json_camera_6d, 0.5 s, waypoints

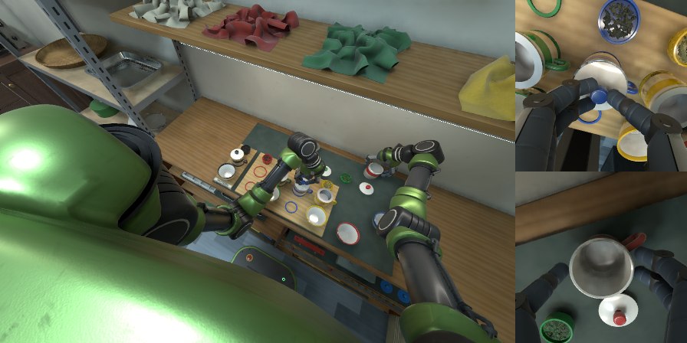R 582 -16 844, 11 39 91, 77 55 -33, 71, tips 0 -44 146, 12 44 147, -12 43 147. L 205 45 755, -4 51 86, 95 28 -12, 9, tips 0 14 145, 12 -12 147, -12 -13 147. Base. Camera 1630, 0 -51 -86
{"right": {"position": [0.582, -0.016, 0.844], "rotation": [0.634, -0.735, 0.241, 0.766, 0.553, -0.328], "gripper": 0.071, "thumb": [0.000, -0.044, 0.146], "index": [0.012, 0.044, 0.147], "middle": [-0.012, 0.043, 0.147]}, "left": {"position": [0.205, 0.045, 0.755], "rotation": [0.299, -0.817, 0.493, 0.953, 0.278, -0.118], "gripper": 0.009, "thumb": [0.000, 0.014, 0.145], "index": [0.012, -0.012, 0.147], "middle": [-0.012, -0.013, 0.147]}, "base": [0.000, 0.000, 0.000]}

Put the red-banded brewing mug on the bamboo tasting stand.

{"right": {"position": [0.581, -0.015, 0.846], "rotation": [0.634, -0.735, 0.241, 0.766, 0.553, -0.329], "gripper": 0.062, "thumb": [0.000, -0.041, 0.146], "index": [0.012, 0.039, 0.147], "middle": [-0.012, 0.039, 0.146]}, "left": {"position": [0.204, 0.045, 0.756], "rotation": [0.299, -0.818, 0.491, 0.954, 0.276, -0.120], "gripper": 0.007, "thumb": [0.000, 0.013, 0.145], "index": [0.012, -0.012, 0.147], "middle": [-0.012, -0.013, 0.147]}, "base": [0.000, 0.000, 0.000]}
